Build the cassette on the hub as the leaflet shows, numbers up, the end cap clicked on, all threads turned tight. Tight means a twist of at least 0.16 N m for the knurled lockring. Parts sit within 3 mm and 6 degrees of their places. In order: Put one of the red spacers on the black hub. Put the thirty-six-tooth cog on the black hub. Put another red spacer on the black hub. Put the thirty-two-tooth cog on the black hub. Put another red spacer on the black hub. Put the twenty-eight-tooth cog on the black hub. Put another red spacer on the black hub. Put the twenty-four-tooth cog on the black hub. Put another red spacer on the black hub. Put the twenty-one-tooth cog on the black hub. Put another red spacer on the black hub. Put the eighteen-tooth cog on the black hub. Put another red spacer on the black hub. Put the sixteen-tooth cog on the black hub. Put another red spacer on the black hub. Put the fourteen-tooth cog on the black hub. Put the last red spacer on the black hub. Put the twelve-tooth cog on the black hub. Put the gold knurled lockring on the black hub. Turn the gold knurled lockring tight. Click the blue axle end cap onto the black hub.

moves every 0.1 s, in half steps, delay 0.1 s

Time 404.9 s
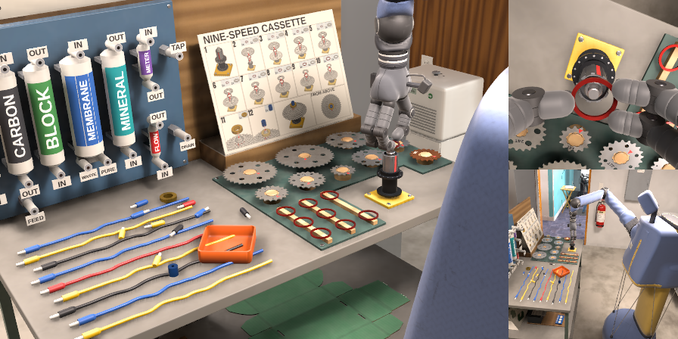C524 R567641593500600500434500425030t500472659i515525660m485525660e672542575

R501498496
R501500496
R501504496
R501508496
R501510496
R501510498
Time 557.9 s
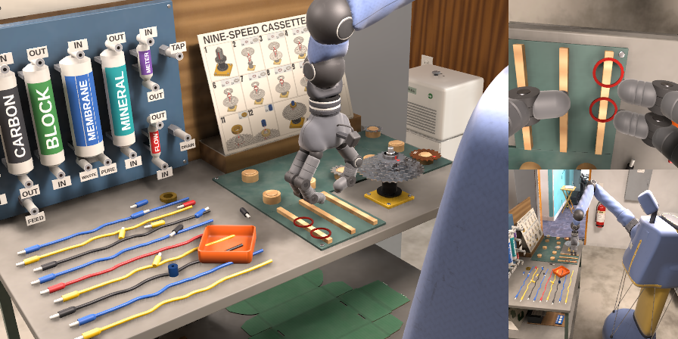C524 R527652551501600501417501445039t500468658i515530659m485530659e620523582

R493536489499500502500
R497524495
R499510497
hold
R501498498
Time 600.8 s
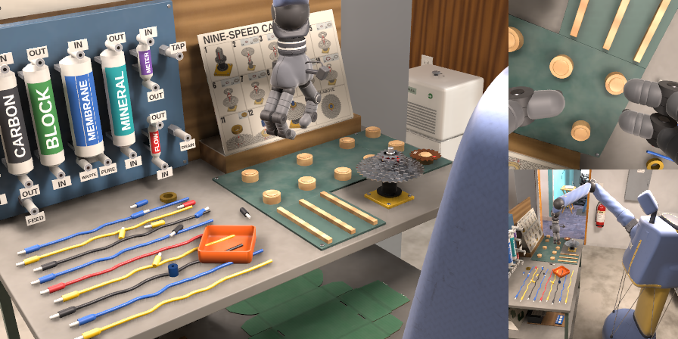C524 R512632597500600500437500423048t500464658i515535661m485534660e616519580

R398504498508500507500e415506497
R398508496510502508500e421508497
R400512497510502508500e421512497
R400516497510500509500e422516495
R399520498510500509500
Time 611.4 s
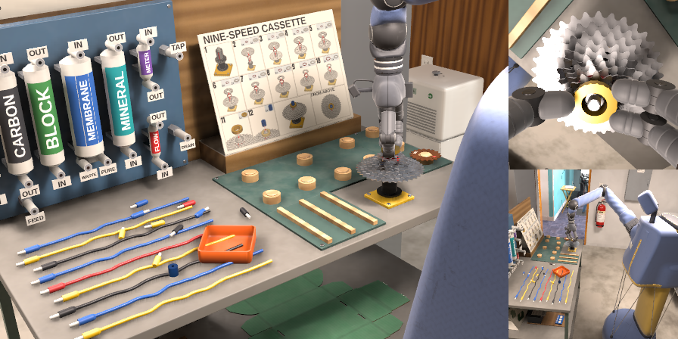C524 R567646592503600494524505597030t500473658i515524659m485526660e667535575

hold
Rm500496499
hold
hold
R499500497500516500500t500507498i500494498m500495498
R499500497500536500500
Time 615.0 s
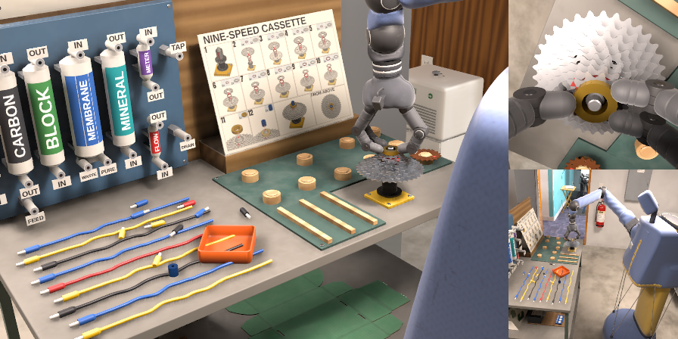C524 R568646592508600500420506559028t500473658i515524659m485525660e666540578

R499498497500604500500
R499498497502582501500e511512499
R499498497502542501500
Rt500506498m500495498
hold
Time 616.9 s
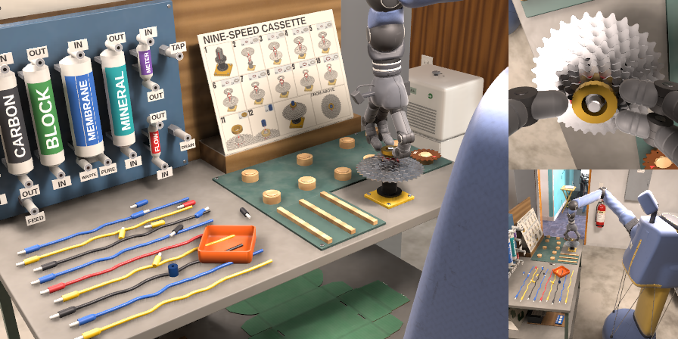C524 R567646592505600497470505595042t500467659i515531660m485532660e668542577

R501496496502428507500e523512493
R499498497499410502500
R497496497500404500500e503498499
R501496498500402500500
R503496499500400500500e504502499
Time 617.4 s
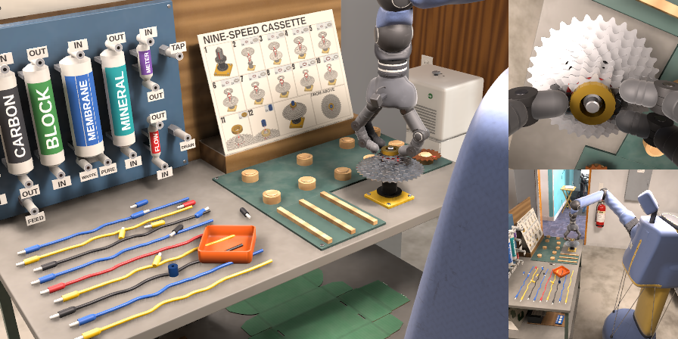C524 R567646592500600500418500557042t500467659i515531660m485532660e672544576

R503498499500402500500e504502499
R501498498500400500500e507498498
R501496498500402500500
R501496498500400500500e505496497
R501498498500402500500
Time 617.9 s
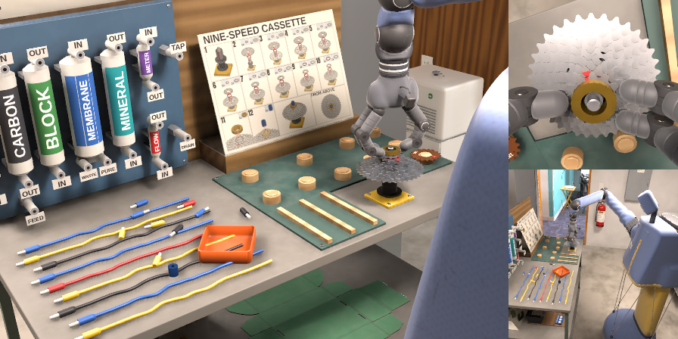C524 R568646592500600500405500470042t500467659i515531660m485532660e672543576

R501496498500402500500e503500499
R499496497499400502500
R498496499499400502500e503498499
R498498499500400500500
R499496497502400501500e499492497
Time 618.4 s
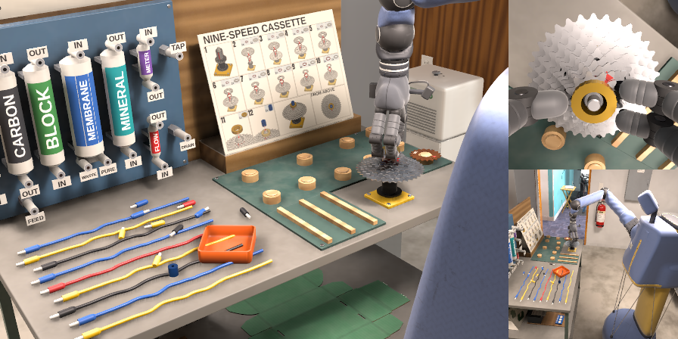C524 R568646592500600499465499406042t500467659i515531660m485532660e672542575

R499498496500402500500
R501496498500402500500
R498496499500402500500e502500501
R499498497499400502500
R499496497499400502500e501496498
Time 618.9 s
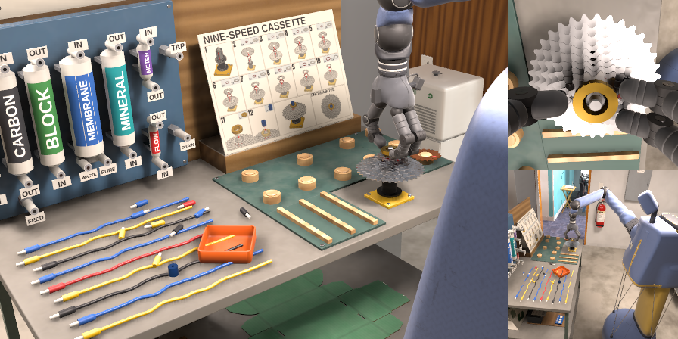C524 R567646593500600500552500415042t500467659i515531660m485532660e671540575

R499498496500400500500
R497496495502402501500e499494497
R499496496502402501500
R499496497499400502500e501498498
R499498497500400500500
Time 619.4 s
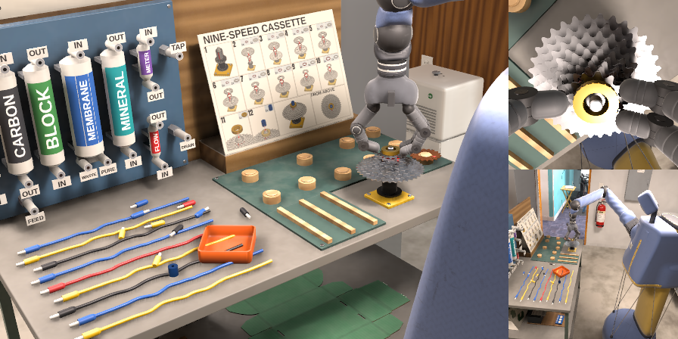C524 R567646592500600500599500489042t500467659i515531660m485532660e671538574

R499498497500402500500e503494499
R499496496500402500500
R501496496499400502500e503496497
R502496494499400502500
R501496496500402500500
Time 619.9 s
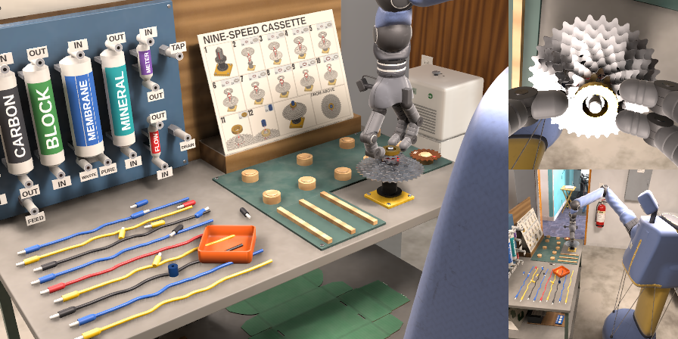C524 R567646592500600500569500572042t500467659i515531660m485532660e670535574

R499498496500426500500
R499498497500464500500
hold
hold
Rt500503500i500499500m500499500
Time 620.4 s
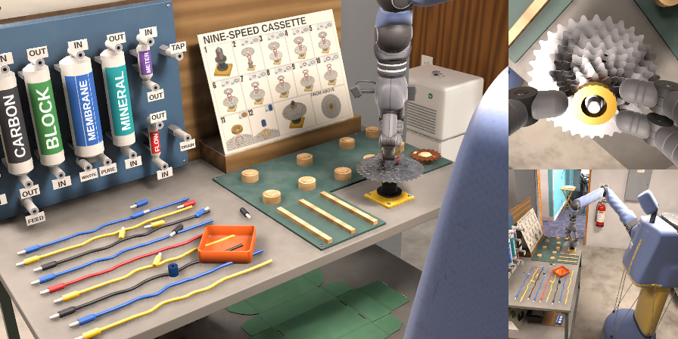C524 R567646592500600500523500597042t500467659i515531660m485532660e670535574

Rt500507500i500495500m500495500
hold
Ri500495500m500495500
Rt500498500i500500499m500500499
Rt500504497i500496498m500496498
Rt500510494i500492496m500491496
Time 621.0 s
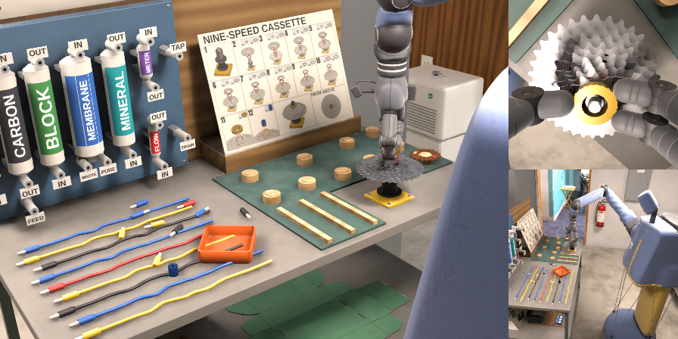C524 R567646592500600500524500597033t500471659i515526659m485527660e670535574

hold
Rt500509497i500494499
Rt500509497i500493498m500492498
hold
R501496498500510500500t500510496i500492497
R501498498500526500500t500509496i500493497
R499498497500550500500t500508497i500494498e502506501
R499498497500578500500
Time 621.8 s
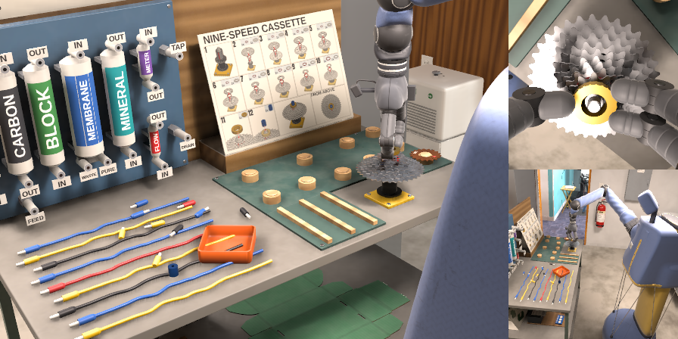C524 R567646592500600500532500595029t500473658i515524659m485525660e670536574

R499496497500594500500i500494498e501512503
R501496498501600498500m500493497
R501498498501600498500t500507498i500495498e503510503
R501498498503600499500t500506498m500494498
R501496498503600499500i500496498e506510502
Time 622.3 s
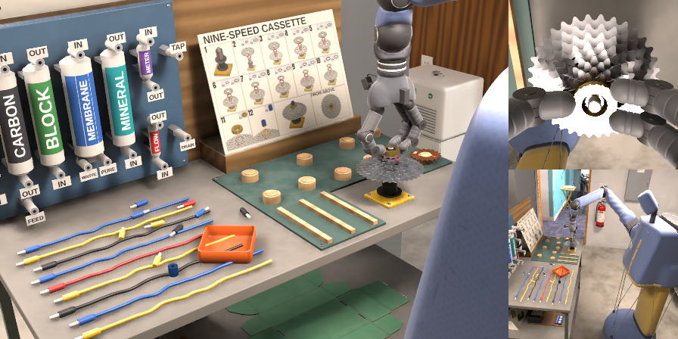C524 R567646593500600499591500542029t500473658i515523659m485525660e671537574

R501498498500600500500
R499498497500598500500t500505498e504510501
R499496496501598498500m500494498
R499496496501600498500e501508503
R499498496501600498500
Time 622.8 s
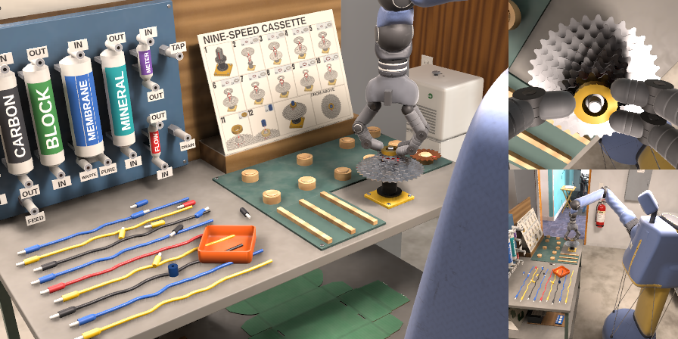C524 R567646593500600500589500454029t500473658i515524660m485526660e671539575

R499496496503600499500e506508502
R499496496500600500500
R499496496500598500500e504510501
R499498496501600498500
R499496496501600498500e499504502
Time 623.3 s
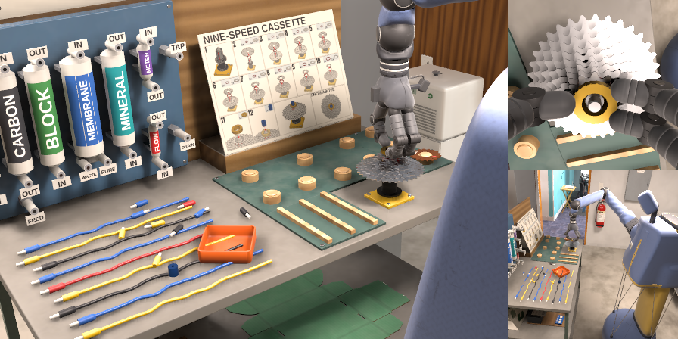C524 R568646593499600500518500402029t500473658i515524660m485526660e673542575

R499496496500600500500
R497496497500600500500e502506501
R497496497500598500500
R497496497501598498500
R497496497500598500500e499508502
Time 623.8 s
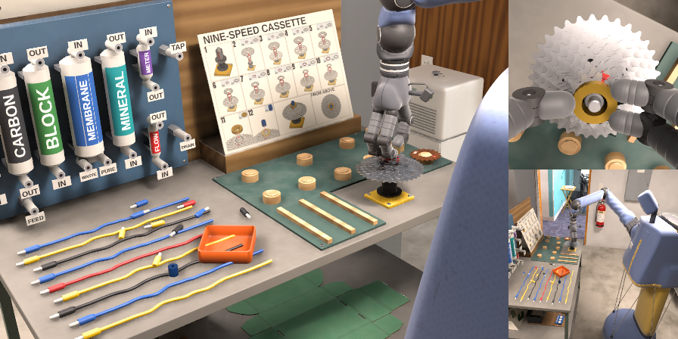C524 R568646592500600500433500426029t500473658i515524660m485525660e673543575

R497496497500600500500
R499496497500600500500e502506501
R499496497500600500500
R497496497500600500500e501508503
R497496497500600500500
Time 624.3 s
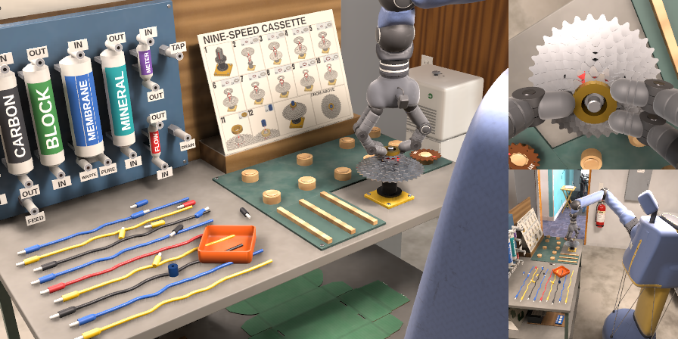C524 R568646592500600501400500508029t500473658i515523660m485525660e672544576

R497496497500600500500e504506501
R498496499500598500500
R498496499500598500500e504508501
R499496497500598500500
R499496497500566500500
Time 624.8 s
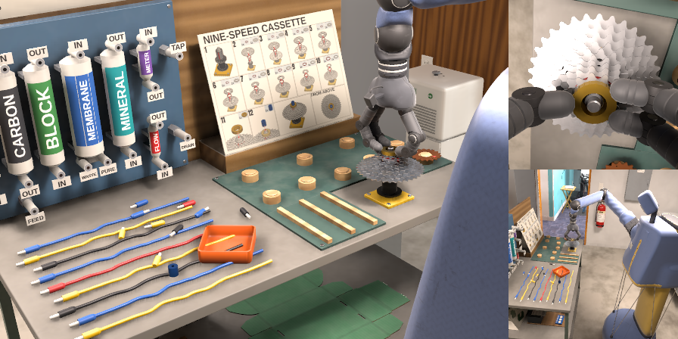C524 R567646592501600500445500584029t500473658i515523660m485525660e672545576

R499496497500528500500
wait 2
Rt500504499m500496498
Rt500502500i500498499m500498499
Rt500499500i500501500m500501500
Rt500498500i500502500m500502500
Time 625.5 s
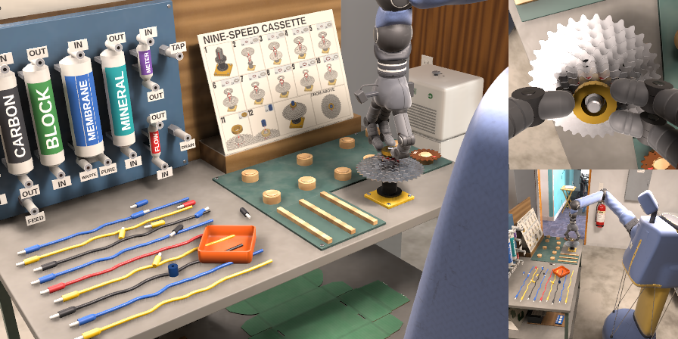C524 R567646592501600500472501596030t500472659i515524660m485526660e672545577

Rt500497500i500504500m500503500
Rt500496500i500505500m500504500
Rt500495500i500506500m500505500
Rt500497500m500503500
Rt500499500
hold
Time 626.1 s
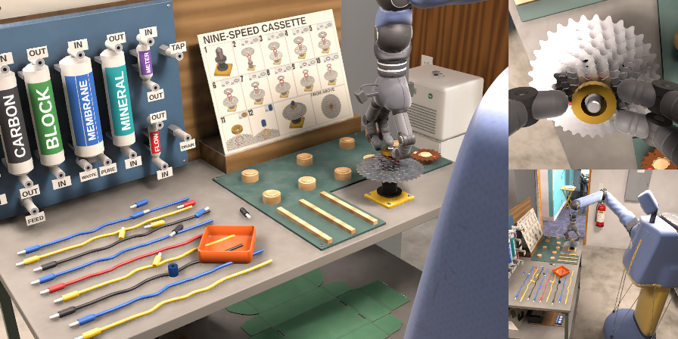C524 R567646592501600500472500596042t500467659i515530660m485531660e672545577

hold
R501498498502488501500e505500497
R501498498502470501500
R501496496500444500500
R501496496500418500500e504504499
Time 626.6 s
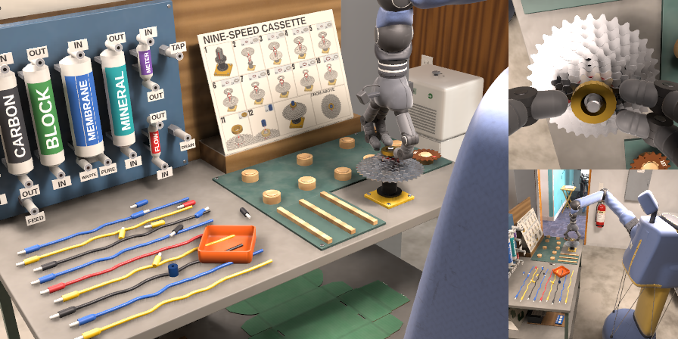C524 R567646592500600500458500591042t500467659i515531660m485531660e672545576

R501498498499404502500e503498497
R501498498499400502500
R501496498500402500500
R501496496500402500500e503500499
R501496498500400500500
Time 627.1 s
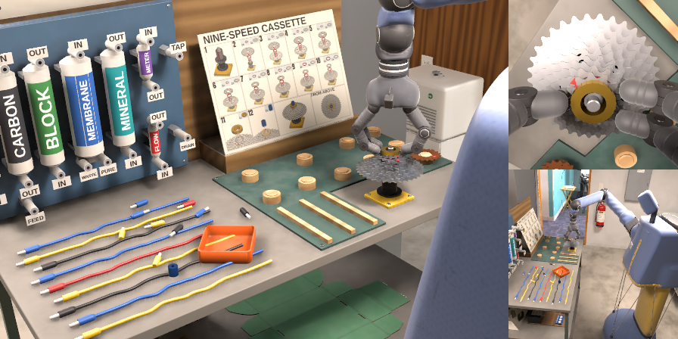C524 R568646592500600500404500526042t500467659i515531660m485531660e673545576

R501496498500400500500e503498499
R501498498500400500500
R501496498500402500500e503498499
R501496498500402500500
R501496498500402500500e501496498
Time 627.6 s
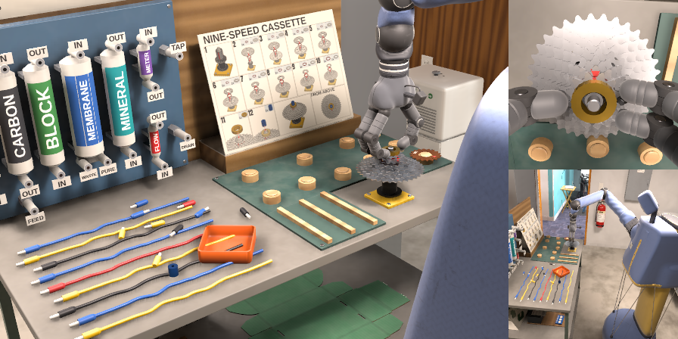C524 R568646592500600500420500440042t500467659i515531660m485531660e672543576

R501498498500400500500
R498496499500400500500e500498500
R498496499499400502500e501498498
R499496497499402502500
R499496497502402501500e503498499
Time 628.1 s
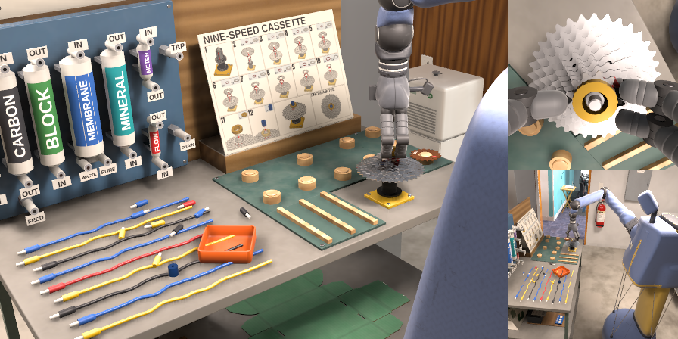C524 R568646593500600499499499400042t500467659i515531660m485531660e672541575

R499498497502400501500
R499498497500400500500e500496500
R499498497500402500500
R499496497500402500500e503496499
R499496496499402502500
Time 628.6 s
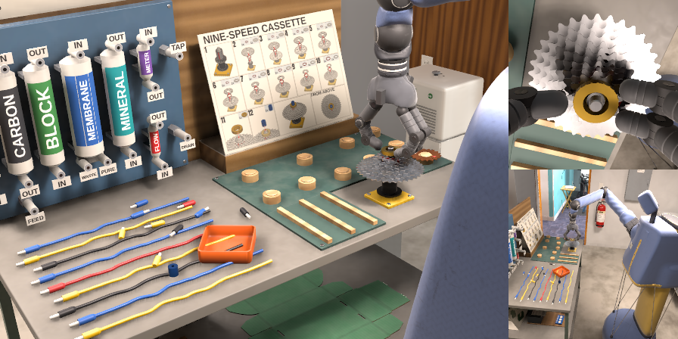C524 R567646593500600500578500438042t500467659i515531660m485531660e671540575

R499496496499400502500e499496497
R499496496500400500500
R497496497502400501500e498494499
R499498497500402500500
R501496496500400500500e503498499
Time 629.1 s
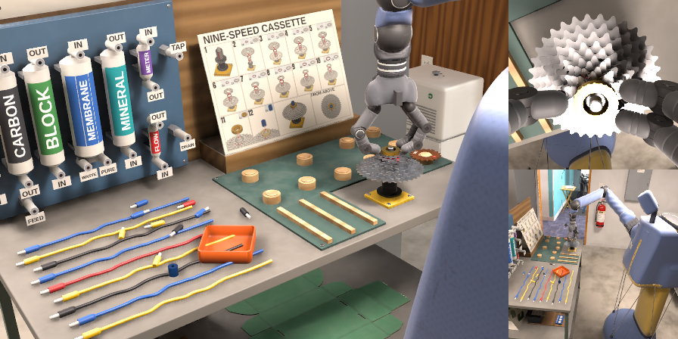C524 R567646592500600500597500524042t500467659i515531660m485531660e670538575

R501498496499402502500
R499496496499402502500e503496497
R499498496500400500500
R499496496500406500500e501494498
R501496496500442500500
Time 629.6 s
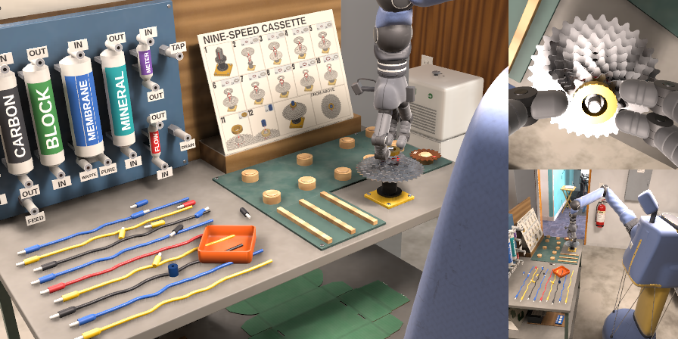C524 R567646592500600500540500592042t500467659i515531660m485531660e670536574

hold
R501498498500498500500
R499498497
Rt500506500i500496500m500496500
Rt500507500i500495500m500495500
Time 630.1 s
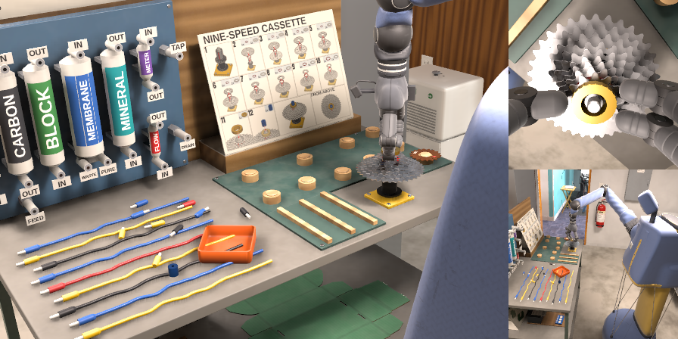C524 R567646592500600500524500597042t500467659i515531660m485531660e670535574

Rm500495500
Rt500501500i500495500m500495500
Rt500501499i500499500m500498499
Rt500507496i500495498m500494497
Rt500512494i500492496m500490495
Rm500491496
Rt500511495i500491497m500489496
Rt500511496m500490497
R501496498500502500500t500510496i500492497m500491497
R501496498500516500500t500509497
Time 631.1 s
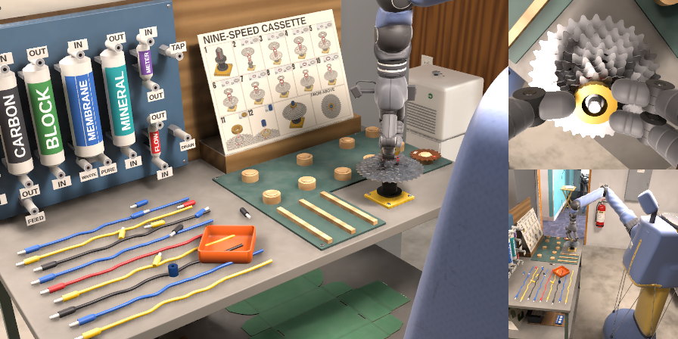C524 R567646592500600500524500597029t500473658i515524659m485525660e670535574

R501496498500534500500t500508497i500494498m500493497
R501496498502562501500t500507497e502510501
R501498498502586501500i500495498
R499498497500598500500m500494498e501510503
R501496498501598498500t500506498
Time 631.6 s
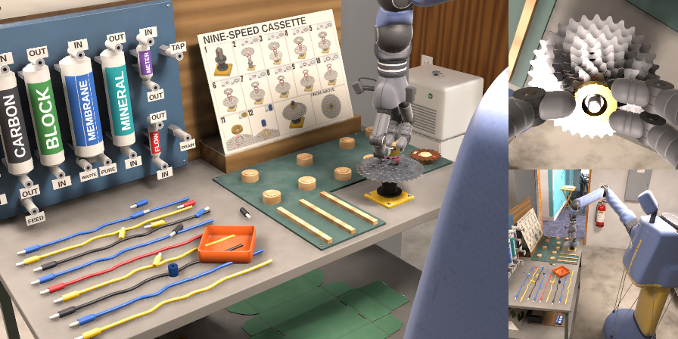C524 R567646592500600500562500578029t500473658i515524660m485525660e671537574

R501496498501600498500
R501498498500600500500i500496498e506512502
R501498498500600500500t500505498m500494497
R499496496501598498500
R499496496501598498500e501510503
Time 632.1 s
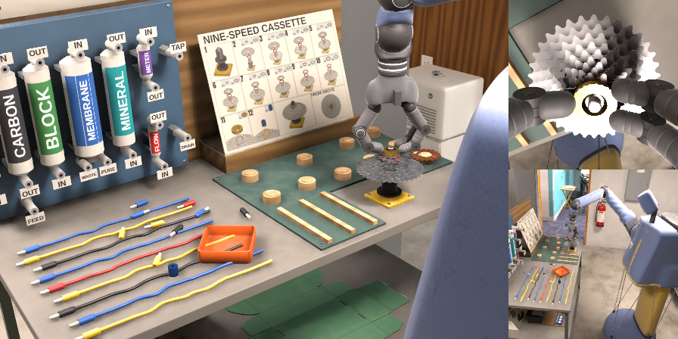C524 R567646593500600499600500499029t500473658i515524660m485526660e671538575

R499496497501600498500
R499496496503600499500e504510501
R499496496502600501500
R499496496500598500500e504510501
R499496496500600500500
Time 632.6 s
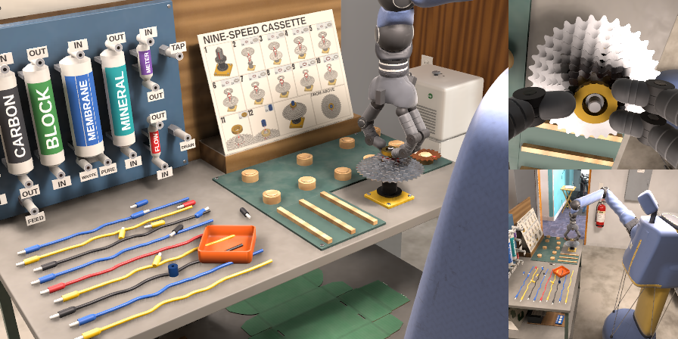C524 R568646593500600500560500420029t500473658i515525660m485526660e672541575

R499496496501600498500e501506503
R499496496500600500500t500506498i500494497
R497496497500600500500e502504501
R497496497500600500500m500493497
R497496497500598500500t500507498
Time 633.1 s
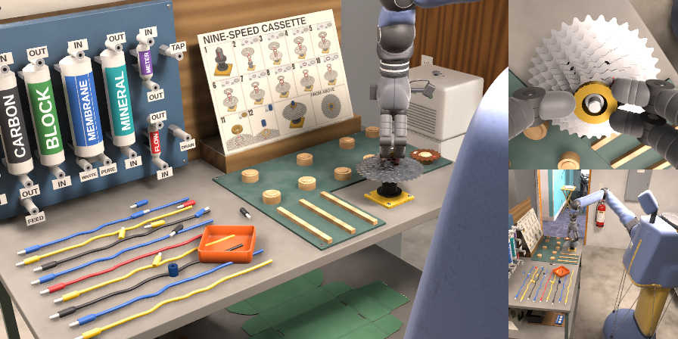C524 R568646592500600500473500404029t500473658i515524660m485526660e673542575

R497496497500600500500e499508502
R497496497500598500500
R497496497500598500500e499506502
R497496497500600500500
R497496497500600500500e502506501
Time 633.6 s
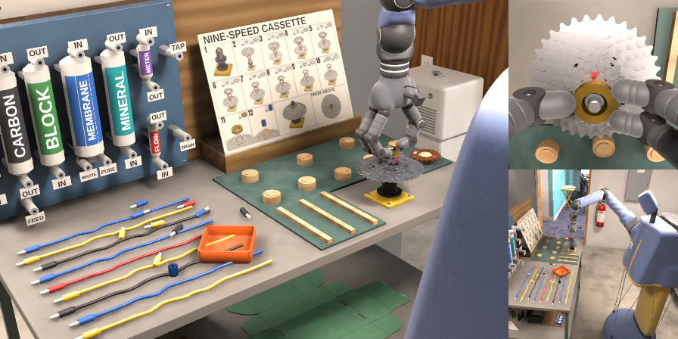C524 R568646592500600500408500461029t500473658i515524660m485525660e673544576

R496496499500600500500
R496496499500598500500e501510503
R496496499500598500500e506508502
R496496499500600500500
R498496499502600501500e506508500
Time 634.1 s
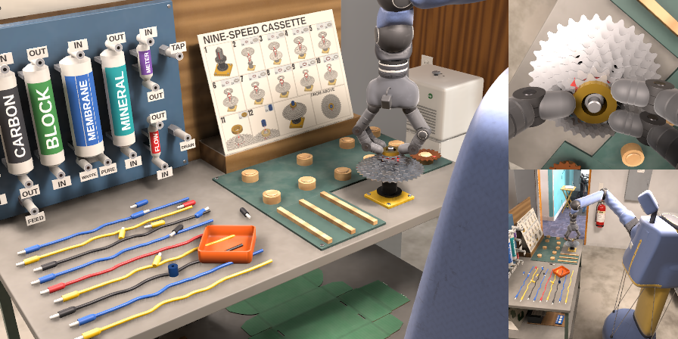C524 R568646592501600500413500549029t500473658i515524659m485525660e672544576

R498496499502600501500
R498496499502588501500e504506499
R498496499500552500500
hold
hold
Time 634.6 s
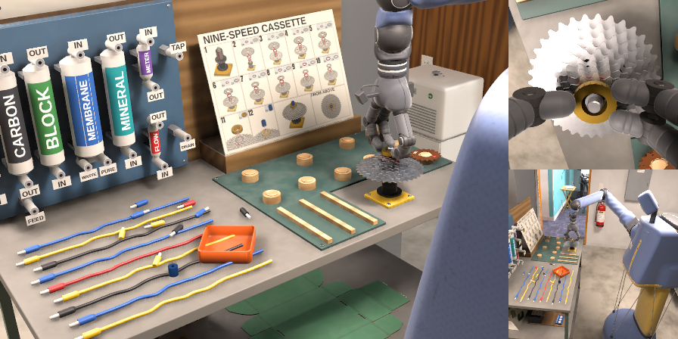C524 R567646592501600500472500596029t500473658i515524659m485525660e671545576

Rt500505498i500495498m500494497
Rt500502499i500498499m500497499
Rt500499500i500501500m500501500
Rt500498500i500502500m500502500
Rt500497500i500504500m500503500
Rt500496500i500505500m500504500
Rt500495501i500505500m500505500
Rt500497500
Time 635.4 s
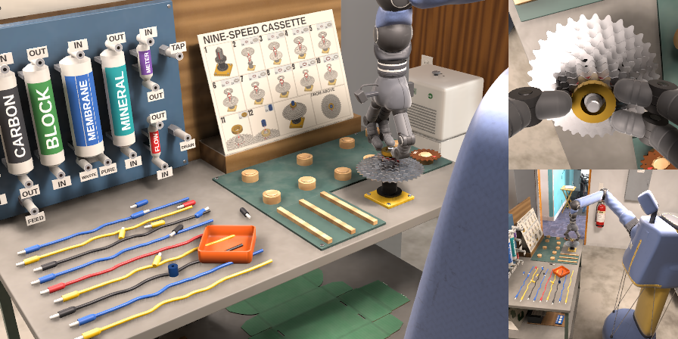C524 R567646592501600500472500596036t500469658i515527659m485528660e672545576

Rt500499500i500503501
hold
hold
R499496496500490500500
R501496496499474502500
R501498496499448502500
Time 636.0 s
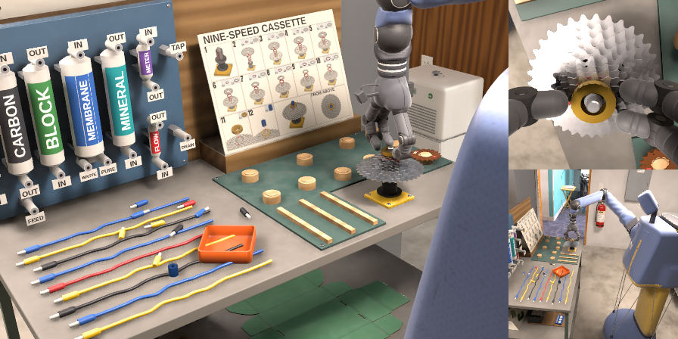C524 R567646592501600500470500595042t500467659i515531660m485532660e672545576

R501498496500422500500e504500499
R501498498502408501500
R501496498502404501500e505498497
R503498499500404500500
R501496498500404500500e503498499
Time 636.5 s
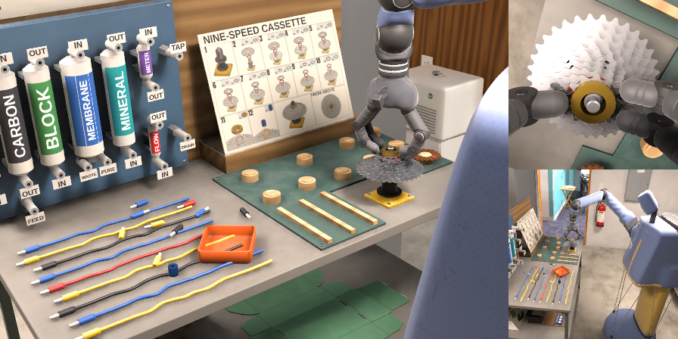C524 R567646592500600500416500554042t500467659i515531660m485532660e672545576

R501498498500404500500
R501496498500404500500e503500499
R501498498500404500500
R501496498500406500500e503498499
R501496498500404500500
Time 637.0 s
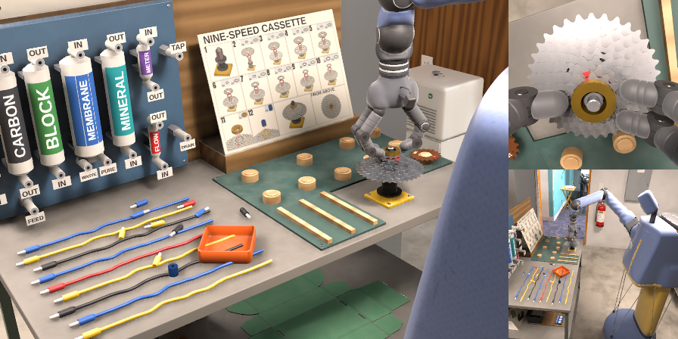C524 R568646592500600500405500470042t500467659i515532660m485532660e672544576

R501496498500404500500e503498499
R501498498500404500500
R498498499500404500500e503496499
R499498497500406500500
R499496497500404500500e500500500
